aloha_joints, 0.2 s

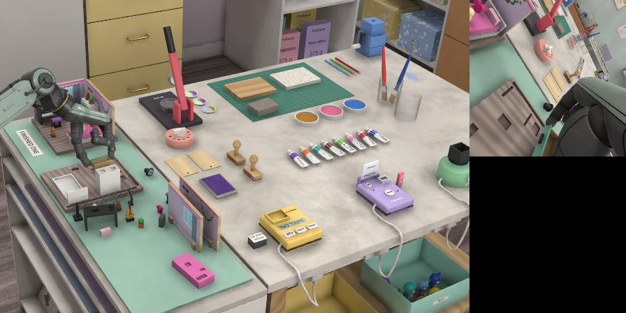R joints -40 2 98 -32 -72 17, 519 222 852, 12 -36 -92, 95 30 0, 33, tips 19 21 148, 19 91 150, 8 54 75, -13 51 67. Torso joints 741. Camera 252 -1519 1951, 30 79 -53, 95 -32 5
[-0.694, 0.029, 1.713, -0.563, -1.254, 0.295, 0.29, 0.019, 0.021, 0.148, 0.019, 0.091, 0.150, 0.008, 0.054, 0.075, -0.013, 0.051, 0.067, 0.741]

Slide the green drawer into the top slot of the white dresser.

[-0.681, 0.021, 1.701, -0.555, -1.235, 0.292, 0.16, 0.020, 0.029, 0.148, 0.021, 0.084, 0.149, 0.008, 0.053, 0.076, -0.013, 0.051, 0.067, 0.741]
